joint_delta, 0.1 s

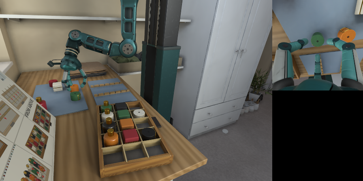R joints 25 -7 113 38 -93 111, 356 -56 849, 1 -1 -100, -65 -76 0, 61, tips 0 -39 152, 34 19 152, -34 19 152. Torso joints 749. Base. Camera 382 768 1179, -39 -82 -42, -91 42 3

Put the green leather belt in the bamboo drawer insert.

R506521492522434447501t500500500i500500500m500500500 B500500500
